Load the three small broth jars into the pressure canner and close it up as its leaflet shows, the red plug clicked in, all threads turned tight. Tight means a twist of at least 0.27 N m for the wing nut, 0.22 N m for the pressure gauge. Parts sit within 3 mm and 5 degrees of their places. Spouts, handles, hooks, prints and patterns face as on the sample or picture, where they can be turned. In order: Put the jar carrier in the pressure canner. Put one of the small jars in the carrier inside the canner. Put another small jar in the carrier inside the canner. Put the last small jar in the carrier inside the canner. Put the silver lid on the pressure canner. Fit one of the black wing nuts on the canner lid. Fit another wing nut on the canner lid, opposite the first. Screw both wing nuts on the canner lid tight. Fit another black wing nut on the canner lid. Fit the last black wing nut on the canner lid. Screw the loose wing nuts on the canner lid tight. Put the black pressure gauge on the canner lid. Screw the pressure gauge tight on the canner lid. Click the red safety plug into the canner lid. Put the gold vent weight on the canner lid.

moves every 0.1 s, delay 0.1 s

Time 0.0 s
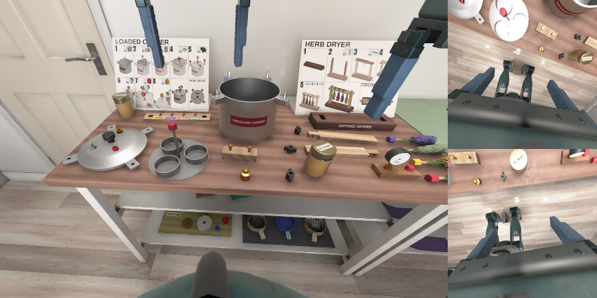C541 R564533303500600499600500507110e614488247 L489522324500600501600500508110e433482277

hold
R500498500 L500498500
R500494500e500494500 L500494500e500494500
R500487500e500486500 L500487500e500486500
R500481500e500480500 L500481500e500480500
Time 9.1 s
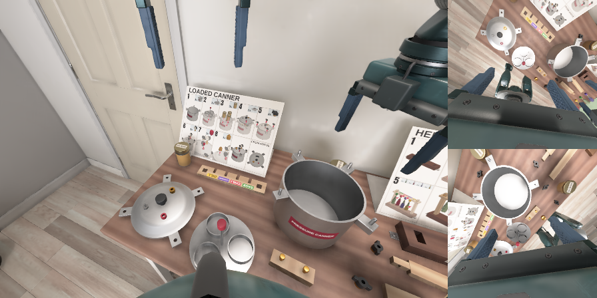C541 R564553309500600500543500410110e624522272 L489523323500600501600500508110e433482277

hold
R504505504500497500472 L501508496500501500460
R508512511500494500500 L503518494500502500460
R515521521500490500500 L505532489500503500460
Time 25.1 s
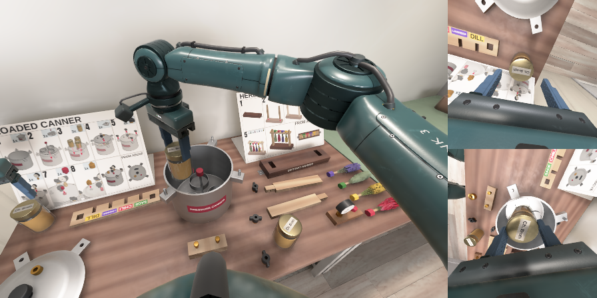C541 R470580335500600500424500565060e541528311 L353612316500600500409500459082e369538246

hold
R501503500 L501505500
R502509501 L501510501
R503521502 L501516502
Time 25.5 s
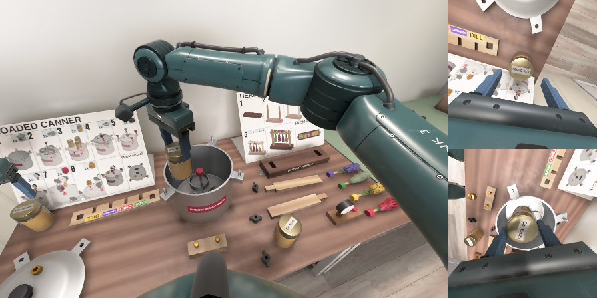C541 R470580335500600500424500565060e541529311 L353612317500600500409500459082e369538247

R502530502 L502520502
R501538502 L501522501
R500541501 L500519500501501500460
R500541500e499520501 L500514500501501500460
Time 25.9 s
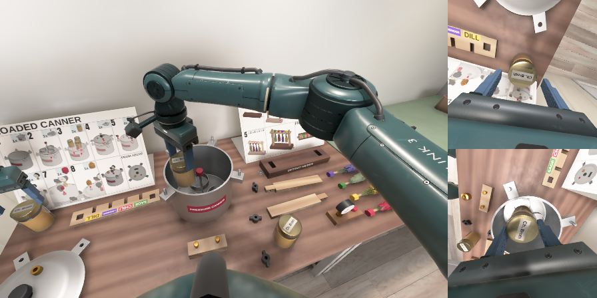C541 R471592336500600500424500565060e542535312 L353620317500600500409500459082e369539249

R500538499e498516500 L501509500500500500460
R500531499 L501505500500500500460
R500526500 L500502499500500500460
R500517501 L499502499500500500490
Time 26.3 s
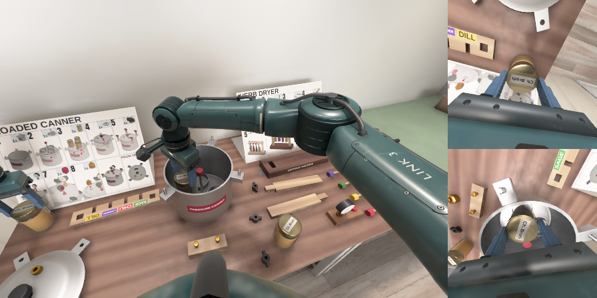C541 R471608335500600500424500565060e541543312 L353624317500600500408500460061e369540250

R500511500 L499502499500500500490
R500504500 L500502499500500500490
hold
hold
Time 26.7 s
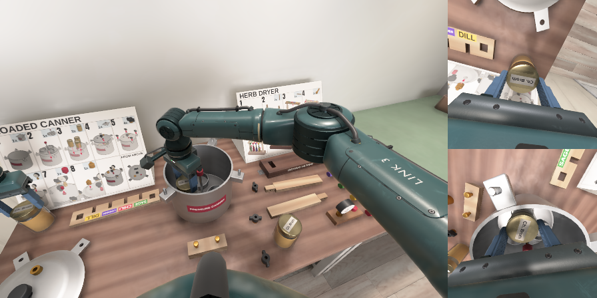C541 R471614336500600500424500565060e541546312 L353624317500600500408500460060e369540250

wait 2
R499500500
R499502500
R499505499
R500507499
R500509499
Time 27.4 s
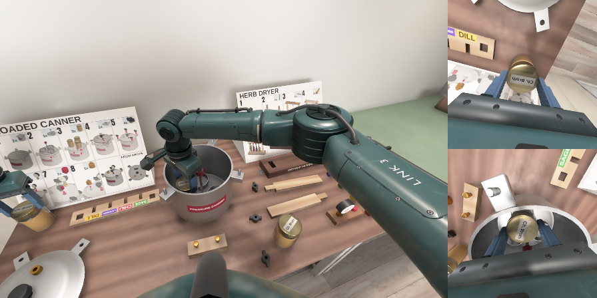C541 R471615335500600500424500565060e541547312 L353624317500600500408500460060e369540250

R500509500
R499509500
R499508500
R500507500
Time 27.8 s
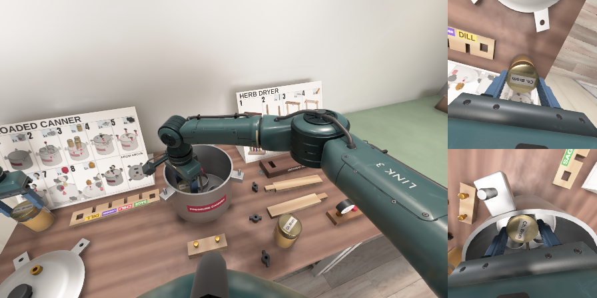C541 R471619335500600500424500565060e540549311 L353624317500600500408500460060e369540250

R500504501
hold
hold
hold
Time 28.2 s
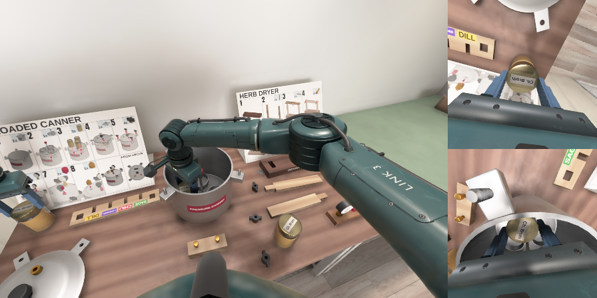C541 R471621335500600500424500565060e540551311 L353624317500600500408500460060e369540250

R500501500500501500519
hold
hold
hold
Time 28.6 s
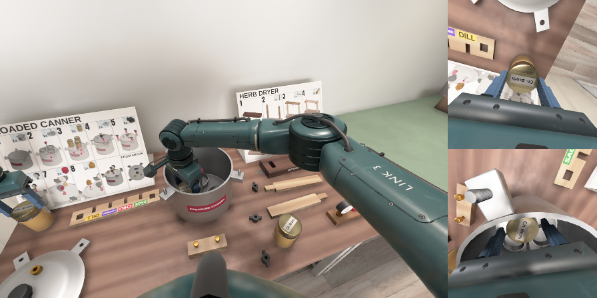C541 R471622335500600499424500565079e540551311 L353624317500600500408500460060e369540250

R500496500 L500499500
R500488500 L501492500
R501474500e505483502 L506479502
R503459499e507475503 L512466504
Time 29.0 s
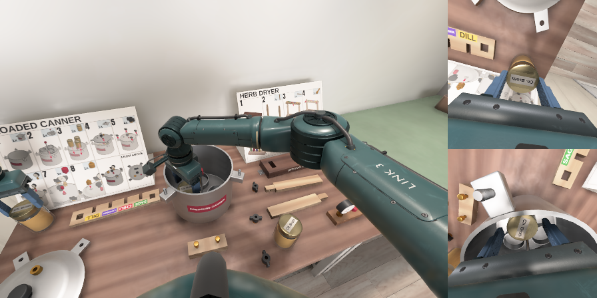C541 R471618335500600499424500565079e541550311 L354622317500600500408500460060e370540250

R509450496500502500503e515471504 L521459508
R518449493500504500500e524471504 L530461510e500494499
R530457489500506500500 L537464512500501500500e502490504
R541472484500509500500 L541469513
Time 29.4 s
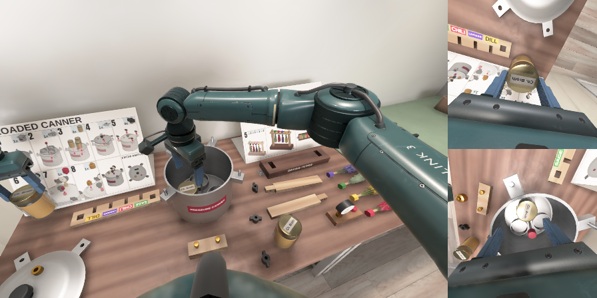C541 R476599333500600500427500568082e547539313 L364607321500600500408500460060e369537248

R550486481500511500500 L544470515500501500500
R555499480499512500500 L545473514500501500500
R558508479499513500500e557501491 L546473514500501500500
R557514478499512499500e555502487 L545474514500501500500
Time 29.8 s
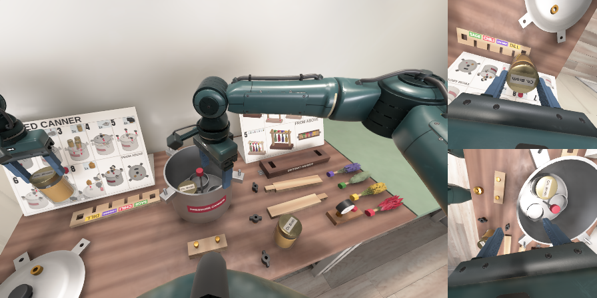C541 R497593326499600500439499579082e568534313 L382595327500600500408500461060e371532253

R558515478500512499500e555503482 L546474515
R557516479499513500500e555506477 L546476515500501500500
R558516479499513500500 L547477516
R557516479499512500500 L547479516500502500500
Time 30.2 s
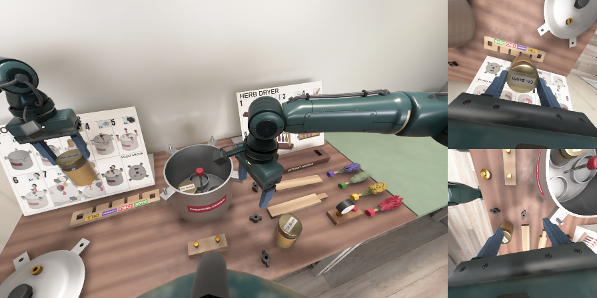C541 R521599317499600500454499589082e592535306 L401584334499600500407499463060e376527262

R553518479500511499500 L549482515e522484527
R546522482500510499500 L549485515500501499500e524485527
R534522487500508500500 L549487516e526488527
R521519492499505500500 L550490516500501500500e529491528
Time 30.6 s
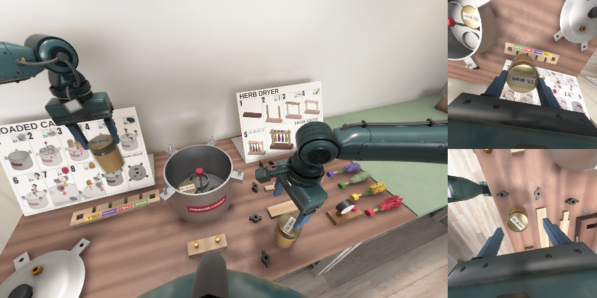C541 R542608309500600500469500595082e612539292 L421577341500600500407500464060e384521274

R510513497 L551493516500501500500e532492528
R503506499 L551495516500501500500e534494527
L551496516500501499500e536496526
R500500500 L551497516501502500500e539496524
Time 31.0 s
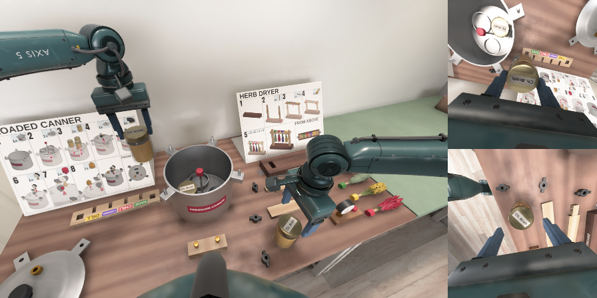C541 R546612308500600500471500596082e617542287 L442575348500600500406499465060e398518286

L551498516
L552499516500501500500
L548502515500501499500
L541508513
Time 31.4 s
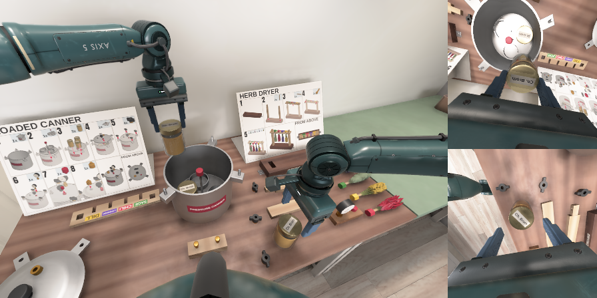C541 R546612308500600500471500596082e617542287 L463574355499600500406499467060e415517296

L530512510
L518512506
L508509503
L503504501
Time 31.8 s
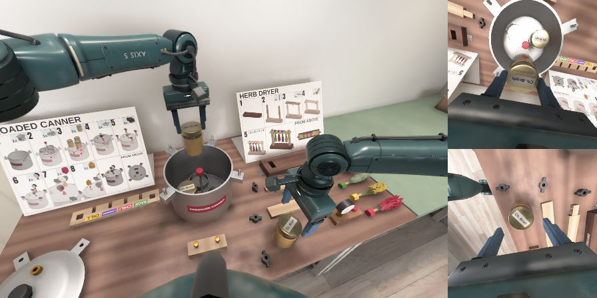C541 R546612308500600500471500596082e617542287 L474579359500600500405500468060e427520301

hold
hold
hold
R500504499 L498503501
R499509498 L498509502
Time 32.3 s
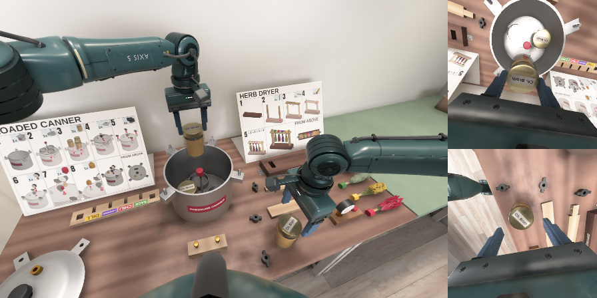C541 R546612308500600500471500596082e617542287 L475579360500600501405500468060e428521301

R499516498 L498520502
R499520499 L498529502
R499521499501500500500 L498538501
R499519499501500500460 L499542501
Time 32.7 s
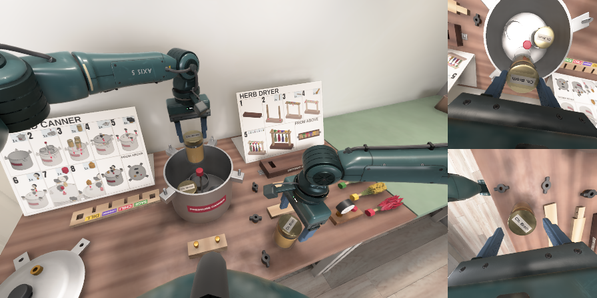C541 R546619308500600500471500596082e616544288 L474589361500600500405500468060e428525302

R500514499500500500460 L500542500
R501509500500500500460 L501539500
R500504500500500500460 L501532499
R500502500500500500460 L500526499
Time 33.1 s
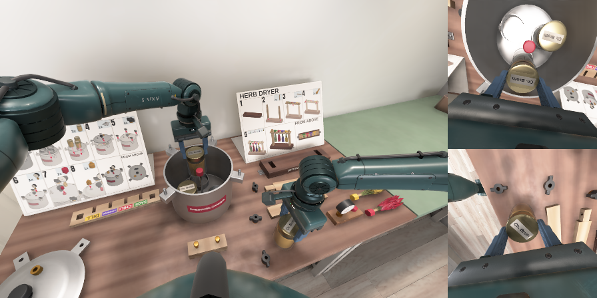C541 R546624307500600500471500596061e615547288 L474607361500600500405500468060e428534304

R500502500500500500490 L500517500
R500502500500500500490 L500510500
R500502499500500500490 L500504500
hold
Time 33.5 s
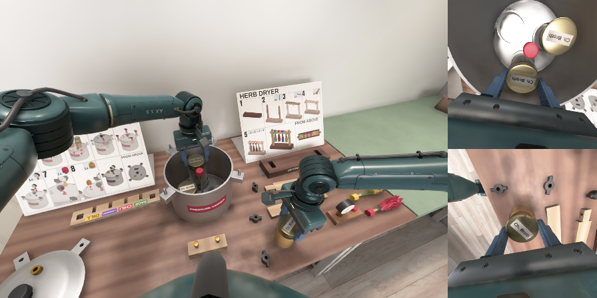C541 R546624308500600500471500596060e615547289 L474614360500600500405500468060e429538304

hold
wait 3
L501501500
L501502500
L501505500
